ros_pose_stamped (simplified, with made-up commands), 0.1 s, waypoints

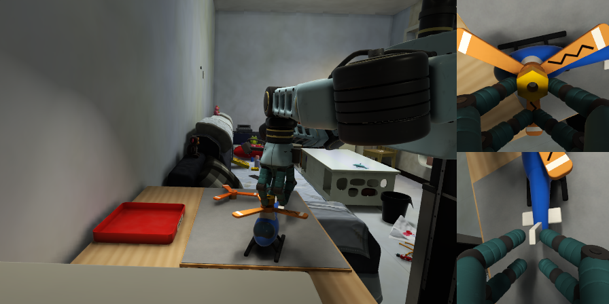R 325 -160 853, -1 61 -79, 88 -36 -30, 13, tips 19 -15 131, 19 15 131, -19 14 131, -19 -15 131. L 371 0 895, -1 0 -100, -54 -84 0, 26, tips 18 20 130, 19 -22 131, -19 -7 126, -19 6 126. Base. Camera 516 612 1114, -5 -98 -18, -100 5 3
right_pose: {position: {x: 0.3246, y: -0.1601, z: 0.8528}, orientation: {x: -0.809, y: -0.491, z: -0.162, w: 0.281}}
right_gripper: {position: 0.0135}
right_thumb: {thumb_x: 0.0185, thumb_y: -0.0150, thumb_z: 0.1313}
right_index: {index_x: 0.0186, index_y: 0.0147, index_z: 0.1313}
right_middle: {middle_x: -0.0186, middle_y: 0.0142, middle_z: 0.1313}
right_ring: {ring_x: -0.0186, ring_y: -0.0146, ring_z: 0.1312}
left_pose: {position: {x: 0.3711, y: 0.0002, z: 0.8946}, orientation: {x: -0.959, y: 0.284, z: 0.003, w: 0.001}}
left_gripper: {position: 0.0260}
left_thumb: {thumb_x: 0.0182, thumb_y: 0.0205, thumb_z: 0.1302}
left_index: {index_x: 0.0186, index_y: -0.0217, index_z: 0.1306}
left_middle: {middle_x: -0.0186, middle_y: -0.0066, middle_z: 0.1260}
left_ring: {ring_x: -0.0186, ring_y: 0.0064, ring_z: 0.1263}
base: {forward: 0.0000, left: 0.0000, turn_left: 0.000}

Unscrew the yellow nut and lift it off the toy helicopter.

right_pose: {position: {x: 0.3243, y: -0.1610, z: 0.8525}, orientation: {x: -0.805, y: -0.495, z: -0.164, w: 0.283}}
right_gripper: {position: 0.0137}
right_thumb: {thumb_x: 0.0185, thumb_y: -0.0151, thumb_z: 0.1312}
right_index: {index_x: 0.0186, index_y: 0.0141, index_z: 0.1313}
right_middle: {middle_x: -0.0186, middle_y: 0.0143, middle_z: 0.1314}
right_ring: {ring_x: -0.0186, ring_y: -0.0150, ring_z: 0.1313}
left_pose: {position: {x: 0.3690, y: -0.0168, z: 0.8947}, orientation: {x: -0.988, y: -0.152, z: 0.001, w: 0.000}}
left_gripper: {position: 0.0118}
left_thumb: {thumb_x: 0.0183, thumb_y: 0.0082, thumb_z: 0.1264}
left_index: {index_x: 0.0186, index_y: -0.0020, index_z: 0.1237}
left_middle: {middle_x: -0.0186, middle_y: -0.0031, middle_z: 0.1245}
left_ring: {ring_x: -0.0186, ring_y: 0.0028, ring_z: 0.1248}
base: {forward: -0.0002, left: 0.0003, turn_left: 0.000}
